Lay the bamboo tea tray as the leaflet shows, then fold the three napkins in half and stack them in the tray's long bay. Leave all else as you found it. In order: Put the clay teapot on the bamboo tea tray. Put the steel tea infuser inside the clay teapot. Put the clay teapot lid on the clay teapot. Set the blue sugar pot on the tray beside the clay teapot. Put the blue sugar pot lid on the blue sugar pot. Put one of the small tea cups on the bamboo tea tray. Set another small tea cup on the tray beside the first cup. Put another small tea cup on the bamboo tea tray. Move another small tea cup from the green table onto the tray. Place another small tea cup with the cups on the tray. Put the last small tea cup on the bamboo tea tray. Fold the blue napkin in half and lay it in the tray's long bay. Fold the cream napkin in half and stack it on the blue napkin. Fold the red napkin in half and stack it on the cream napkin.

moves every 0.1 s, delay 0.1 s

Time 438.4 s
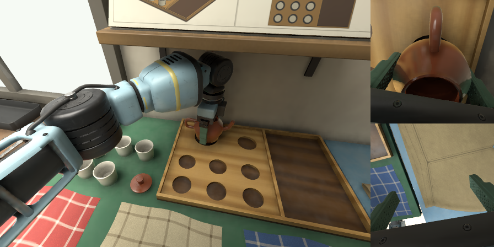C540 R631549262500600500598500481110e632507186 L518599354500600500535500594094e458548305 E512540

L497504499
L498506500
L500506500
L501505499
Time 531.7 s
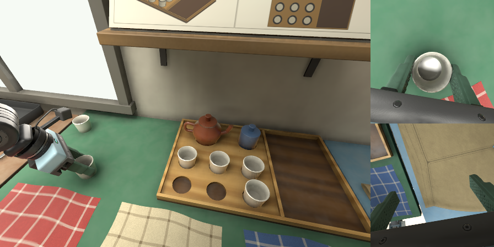C540 R631549262500600500598500481110e633507186 L431600322530591529569500428054e358548254 E512540

L509482498
L520484496
L531490494e510502523
L540495493e515502531
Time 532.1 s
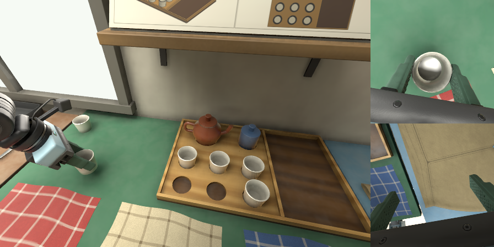C540 R631549262500600500598500481110e633507186 L437593321531591529569500428054e360548260 E512540

L546497491
L549499490500499500500
L550500490
L551500490500499500500
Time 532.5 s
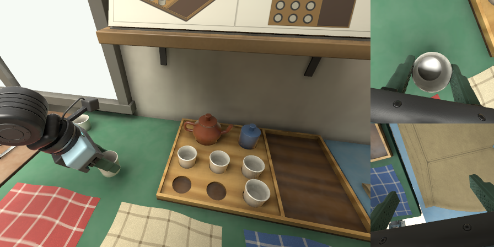C540 R631549262500600500598500481110e632507186 L454592318530591529570500428054e367549272 E512540

L550500490500499500500e540504541
L550500490500499500500e544502539
L550500490500499500500e546502536
L550500490500499500500e551503533
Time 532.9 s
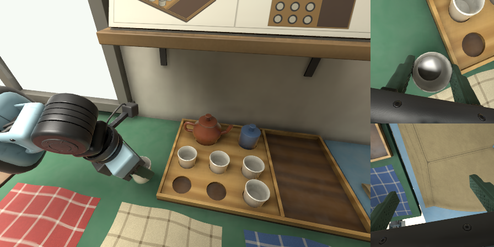C540 R631549262501600500598499481110e632507186 L476592314529591530571501429054e384551290 E512540

L551499490500499499500e553502528
L550500491e553501523
L550500492500499500500e554500520
L548501494e551501516
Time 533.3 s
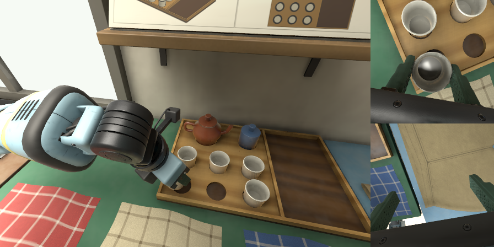C540 R631549262501600500598499481110e632507186 L498592310530591531572500431054e407552303 E512540

L544502495e547501510
L535505495e538503505
L526507495e525503503
L516507497e515504501
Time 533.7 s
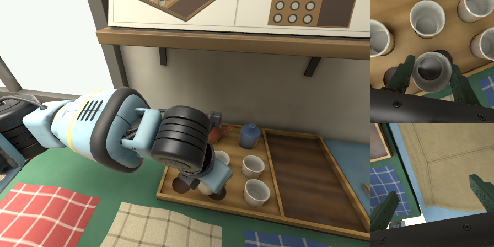C540 R631549262500600500598500481110e632507186 L517593308528591531573501431054e427553308 E512540

L508505499
hold
L500501499
hold
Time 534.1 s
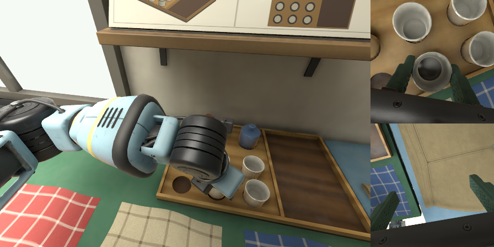C540 R631549262500600500598500481110e632507186 L521596307529591531572500431054e431554308 E512540

L500500500
hold
L500501501
L500502501
L500503501
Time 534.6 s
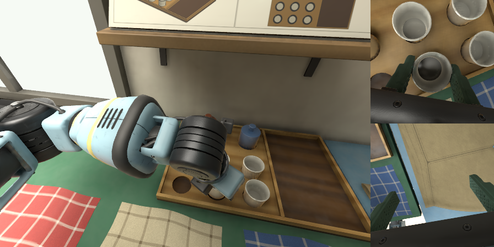C540 R631549262500600500598500481110e632507186 L521596307529591531572500431054e431554308 E512540

L500504500
L500505500
L500505500
L500504500
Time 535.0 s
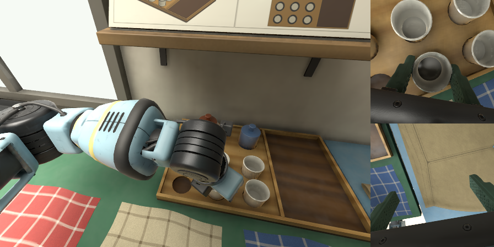C540 R631549262500600500598500481110e632507186 L521598307529591531572500431054e431556308 E512540

L500503500
L500502500
hold
hold
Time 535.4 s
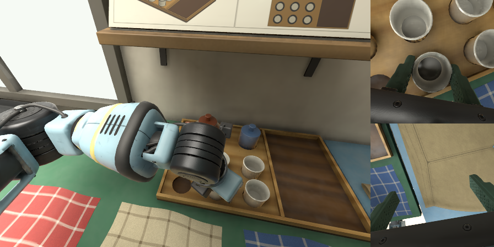C540 R631549262500600500598500481110e632507186 L521599307529591531572500431054e431556308 E512540

L500500500500500500518
hold
hold
hold
hold
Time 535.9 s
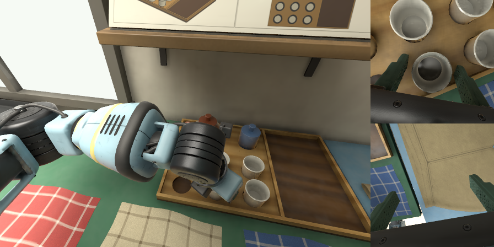C540 R631549262500600500598500481110e632507186 L521599307529591531572500431072e431556308 E512540

hold
L500496500
L499490500
L497484500
L492480502
L480483506
